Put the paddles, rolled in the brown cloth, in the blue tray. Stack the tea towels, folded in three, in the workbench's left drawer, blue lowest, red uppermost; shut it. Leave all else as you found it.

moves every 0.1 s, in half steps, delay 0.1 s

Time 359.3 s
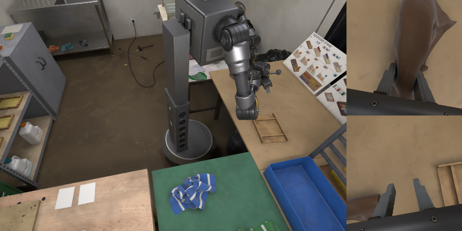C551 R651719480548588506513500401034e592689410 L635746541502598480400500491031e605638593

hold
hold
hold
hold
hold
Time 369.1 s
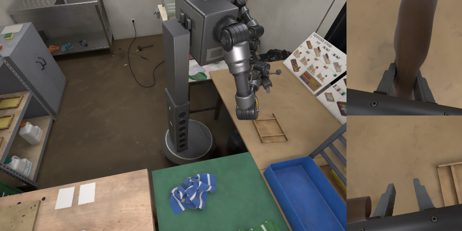C551 R651719480548588506513500401034e592689410 L636730542502598480400500491031e606627599

hold
hold
hold
hold
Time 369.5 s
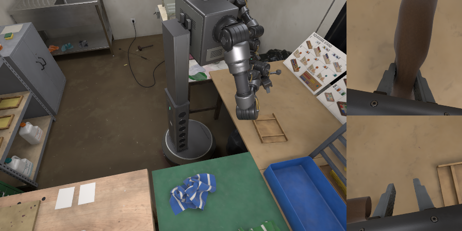C551 R651719480548588506513500401034e592689410 L636730542502598480400500491031e606627599

hold
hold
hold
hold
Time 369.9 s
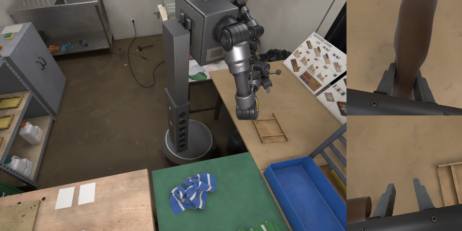C551 R651719480548588506513500401034e592689410 L636730542502598480400500491031e606627599

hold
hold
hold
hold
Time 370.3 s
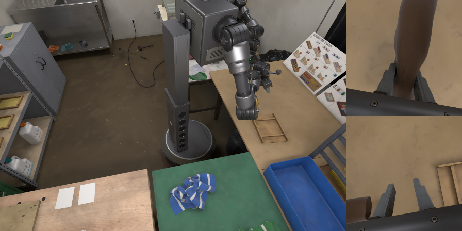C551 R651719480548588506513500401034e592689410 L636730542502598480400500491031e606627599

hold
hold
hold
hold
